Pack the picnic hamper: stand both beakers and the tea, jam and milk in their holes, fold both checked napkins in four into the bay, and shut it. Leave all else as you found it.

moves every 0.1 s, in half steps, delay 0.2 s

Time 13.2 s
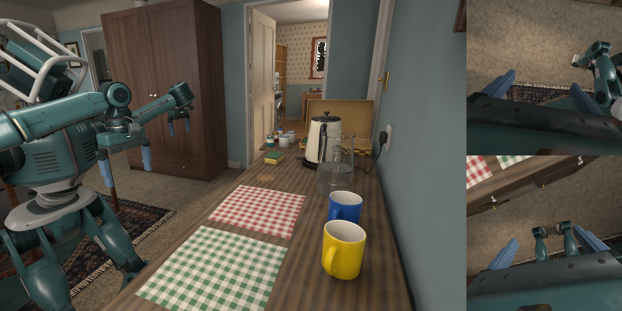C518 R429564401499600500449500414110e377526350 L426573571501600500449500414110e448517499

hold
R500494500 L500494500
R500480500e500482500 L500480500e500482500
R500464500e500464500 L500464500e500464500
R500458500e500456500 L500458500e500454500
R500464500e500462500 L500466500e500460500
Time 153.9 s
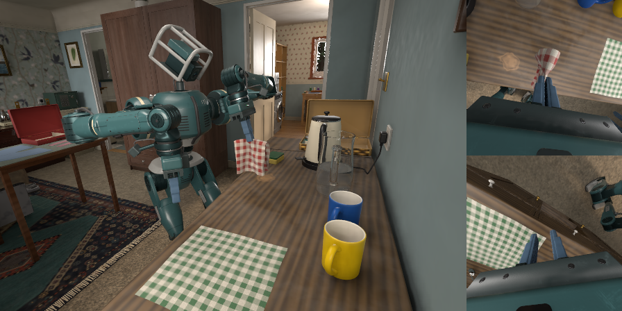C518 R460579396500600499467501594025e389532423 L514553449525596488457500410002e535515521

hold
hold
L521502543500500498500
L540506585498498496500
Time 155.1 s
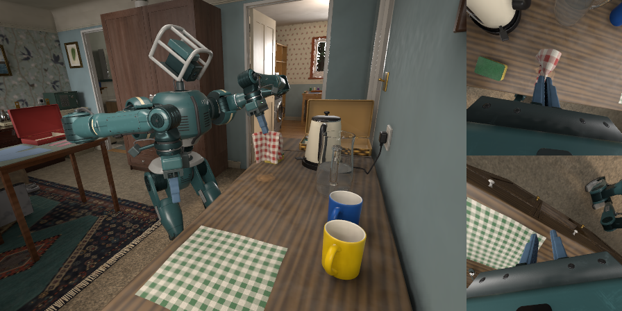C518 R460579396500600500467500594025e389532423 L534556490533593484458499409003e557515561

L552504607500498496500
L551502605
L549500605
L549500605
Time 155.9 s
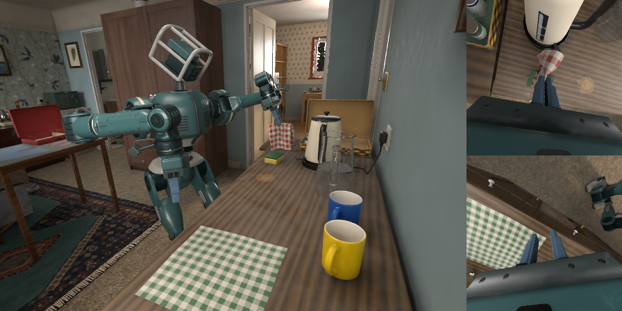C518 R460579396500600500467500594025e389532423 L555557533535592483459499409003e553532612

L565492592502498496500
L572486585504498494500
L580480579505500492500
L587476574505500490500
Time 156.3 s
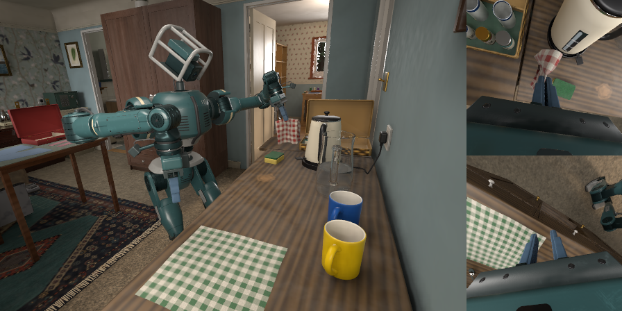C518 R460579396500600500467500594025e389532423 L568555553537591484459500409003e542541628

L595476564503500488500e485514511
L598480553503500488500
L603486543507500489500
L609490535513500491500
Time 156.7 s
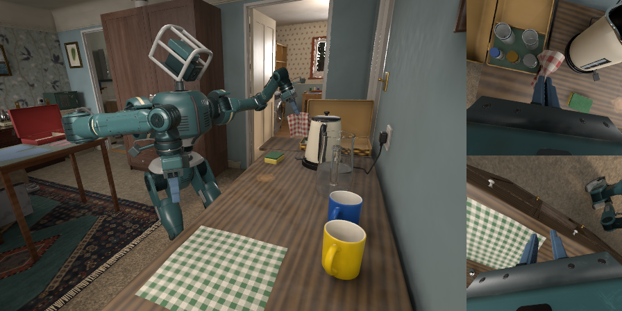C518 R460579396500600499467501594025e389532423 L587550567543589486459505409003e538544631

L614494522516498493500
L615500514516498493500
L617502510516500493500
L619502508516500493500
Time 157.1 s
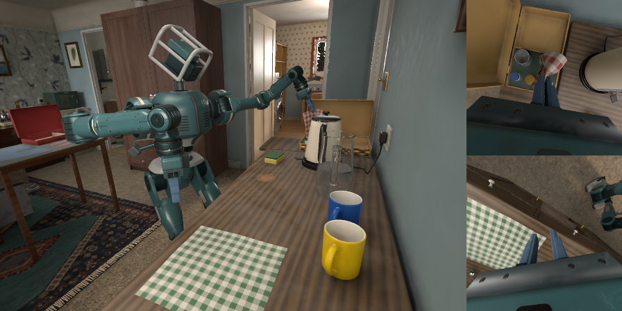C518 R460579396500600499467501594025e389532423 L610549573547588495460516410003e543539626

L619502508516500493500
L619502508516500493500
L619502508516500493500e542466419
L615504506516500493500
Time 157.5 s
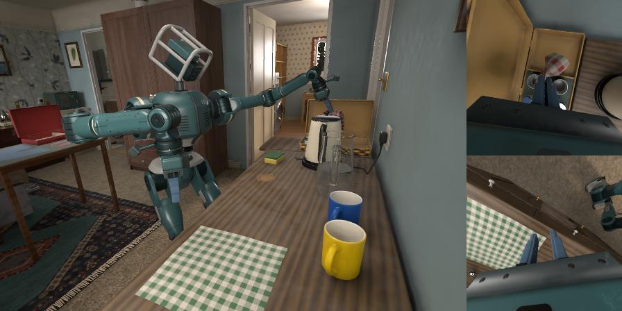C518 R460579396500600499467501594025e389532423 L635550575550587504461526412003e552534613

L603510505514500493500
L584526502514500495500
L558546502512498495500
L536562497508498497500
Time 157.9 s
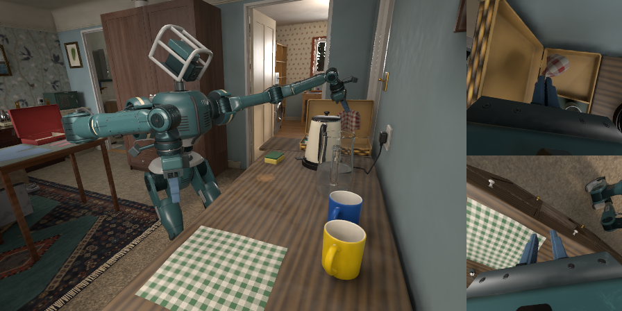C518 R460579396500600499467501594025e389532423 L656553577552585512462536415003e559529594

L520570493504498500500
L507572481500498504500
L494570470494498506500
L485568461489500509500
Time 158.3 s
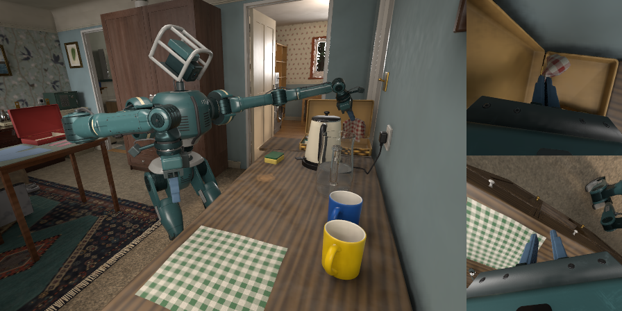C518 R460579396500600499467501594025e389532423 L661567576551584516463539416003e561533588

L481568455487500511500
L479568455485498511500
L479566453485498511500
L479560457485500511500
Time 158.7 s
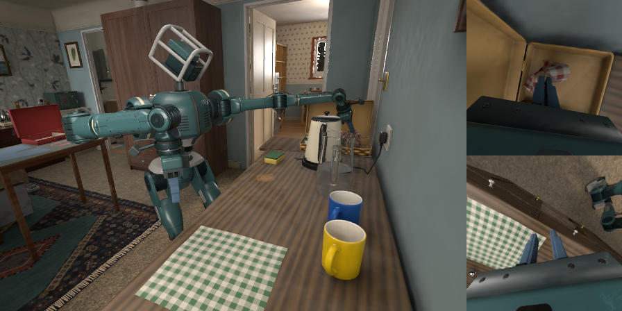C518 R460579396500600499467501594025e389532423 L657582567545589509461528412003e561539587

L481554461487500511500e501512492
L484546467487500509500
L486540469486500507500
L484536473488500507500
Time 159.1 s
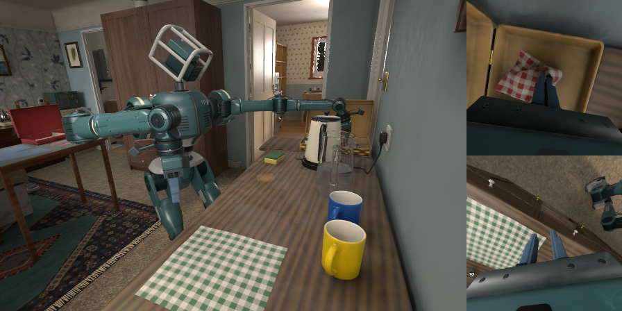C518 R460579396500600500467500594025e389532423 L653593559538592500460517410003e562542586

L491524483492500505500
hold
hold
hold
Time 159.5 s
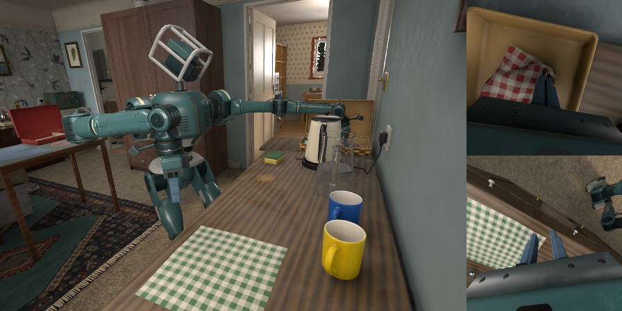C518 R459579396500600499467501594025e389532423 L651598556536593495460510409003e562544586

hold
L500504500500500502526
hold
hold
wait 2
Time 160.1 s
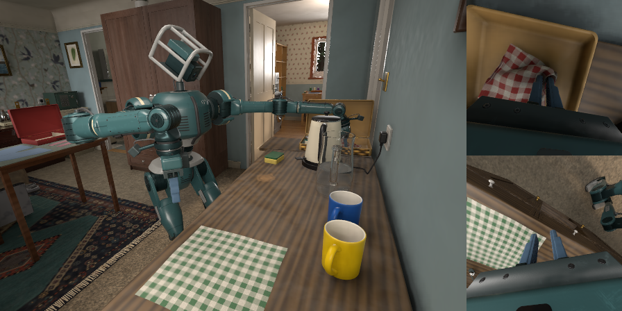C518 R460579396500600500467500594025e389532423 L651598555535594495460510409019e562544585

hold
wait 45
L500500500
L498486500
L496460500
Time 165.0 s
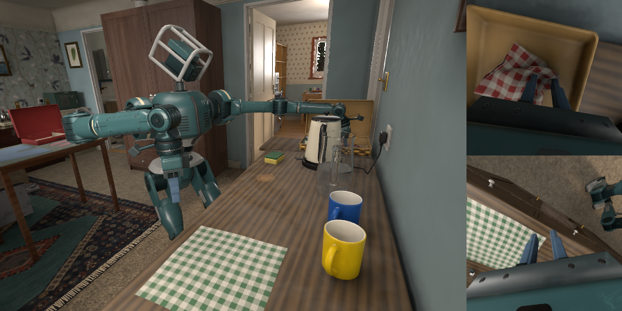C518 R460579396500600499467501594025e389532423 L651598556535594495460510409028e562544585

L494438502
L494432502
L494432502
L496434502
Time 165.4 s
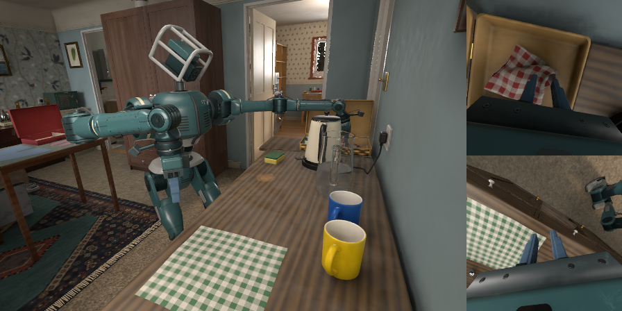C518 R460579396500600499467501594025e389532423 L650589556535594495460510409029e561540588

L496448502
L498474500
hold
hold
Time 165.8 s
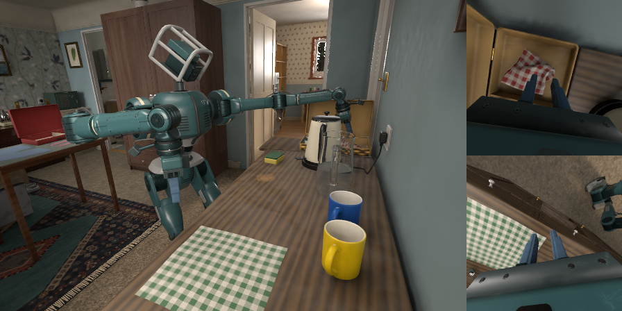C518 R459579396500600499467501594025e389532423 L649577556535594495460510409029e561537588

hold
L508534493492500499493
L515564487484500495500
L519574489484500495500
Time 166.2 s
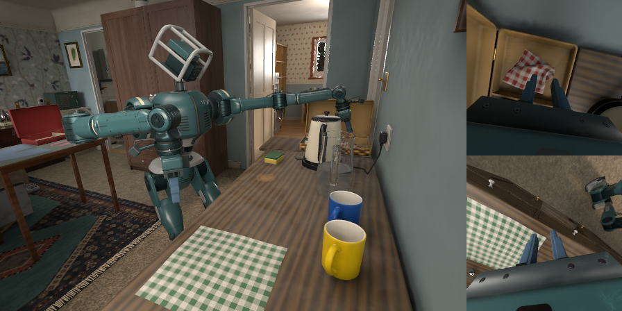C518 R459579396500600499467501594025e389532423 L650579556535593493460508409024e561538588

L513562491486502497500
L508546493
L502536500
L500530498
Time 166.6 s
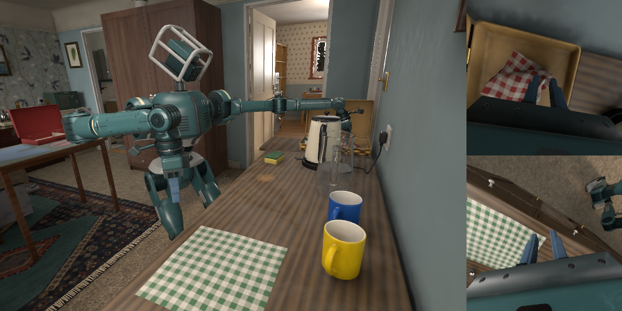C518 R460579396500600499467501594025e389532423 L653592554537592484459500409022e561544588

L500528500
L500516500e500500500
hold
hold
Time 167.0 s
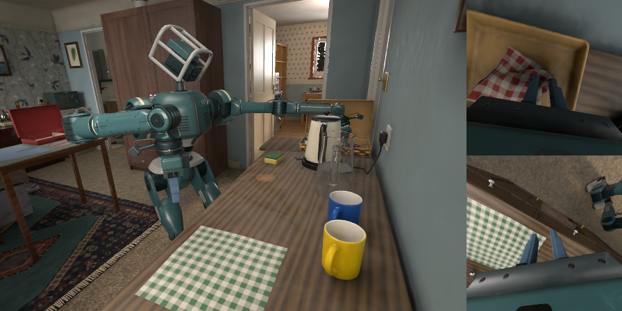C518 R460579396500600499467501594025e389532423 L653598554537591484459500409022e561545587

L500502500
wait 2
L500502500500500500490
L500502500500500500490
hold
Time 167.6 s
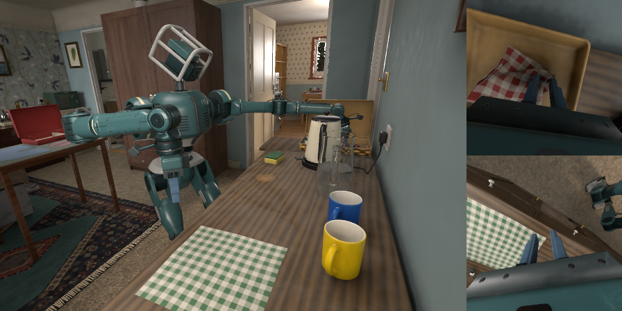C518 R460579396500600499467501594025e389532423 L653598554537591484459500409022e561545588

hold
L500502500500500500496
hold
hold
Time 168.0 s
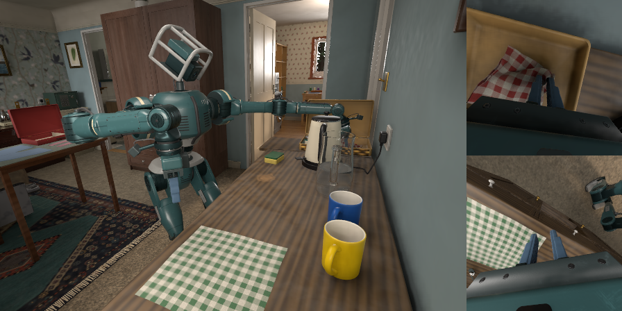C518 R460579396500600499467501594025e389532423 L653598554537591484459500409011e561545588

L500502500500500500503
L500502500500500500495
hold
hold
hold
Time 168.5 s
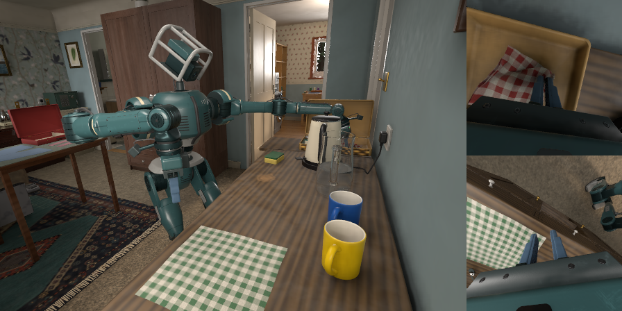C518 R459579396500600499467501594025e389532423 L653598554537591484459500409002e561545588

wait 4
L502488502
L502472504
L502452506
L503438512
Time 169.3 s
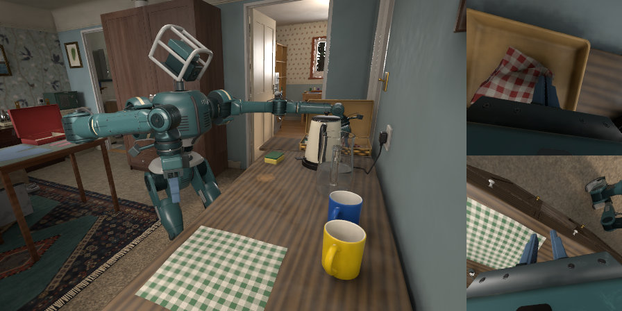C518 R460579396500600499467500594025e389532423 L653595554537591484459500409002e561544588

L503428516
L503426518
L503428518
L501430514
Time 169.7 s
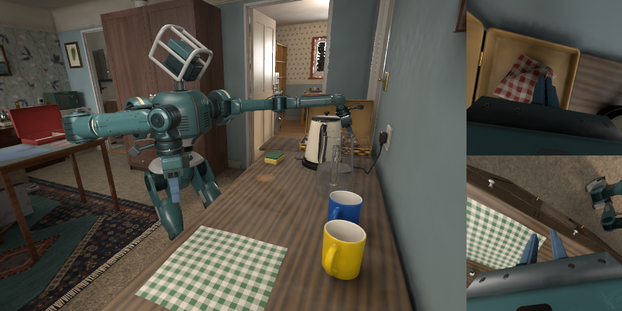C518 R460579396500600499467501594025e389532423 L653581557537591484459500409002e561539588

L499434512
L499434510
L497436508
L497440508
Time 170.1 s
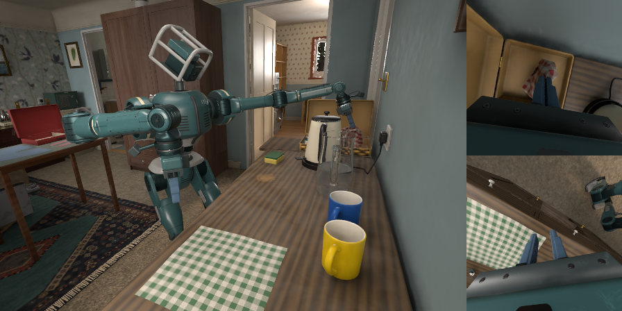C518 R460579396500600499467501594025e389532423 L653567560537591484459500409002e561533586

L498462506
hold
hold
hold
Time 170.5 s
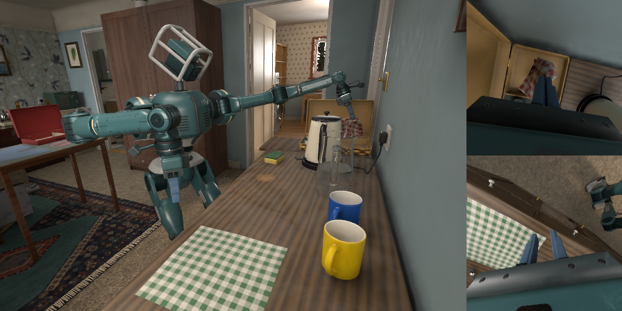C518 R460579396500600499467501594025e389532423 L653559561537591484459500409002e561529584

hold
hold
hold
hold
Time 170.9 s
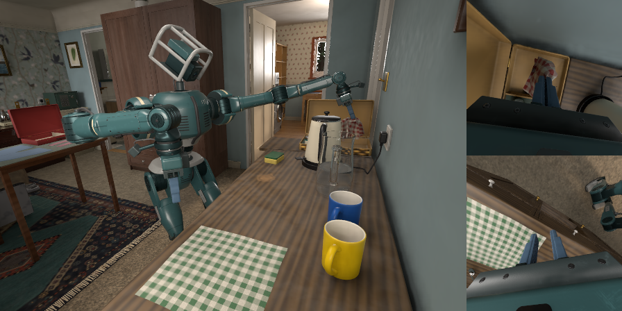C518 R460579396500600499467501594025e389532423 L653559561537591484459501409002e561529584

hold
hold
hold
hold
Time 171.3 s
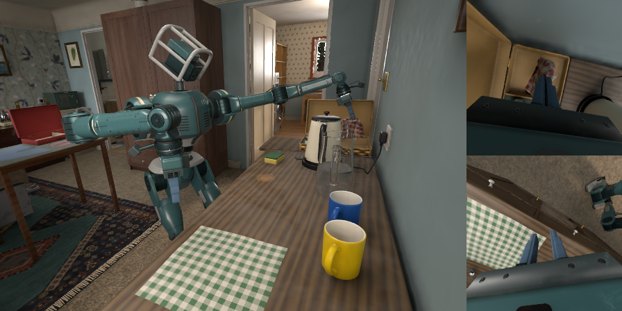C518 R460579396500600499467501594025e389532423 L653559561537591484459501409002e561529584

hold
hold
hold
hold
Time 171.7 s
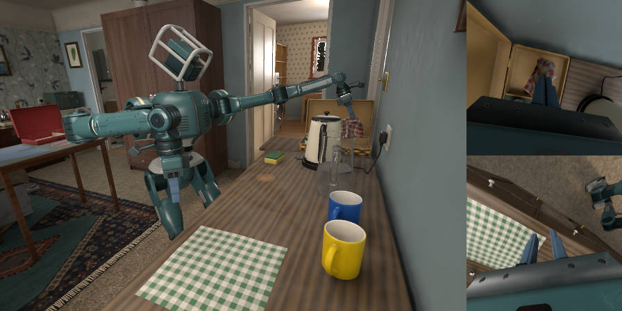C518 R460579396500600499467501594025e389532423 L653559561537591484459501409002e561529584

hold
hold
hold
hold
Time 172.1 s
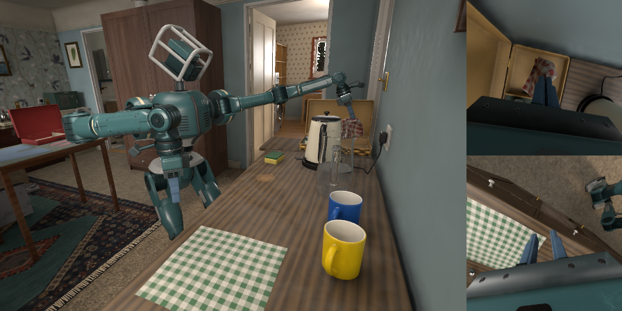C518 R460579396500600499467501594025e389532423 L653559561537591484459501409002e561529584

hold
hold
hold
hold
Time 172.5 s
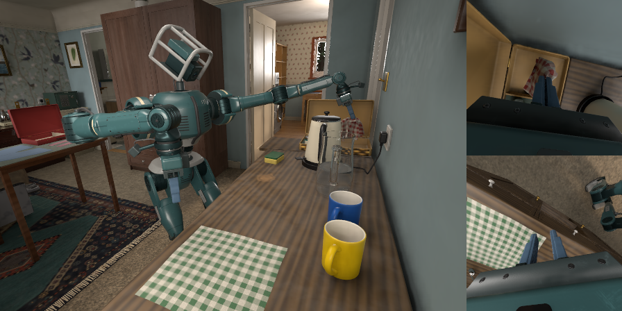C518 R460579396500600499467501594025e389532423 L653559561537591484459501409002e561529584

hold
hold
hold
hold
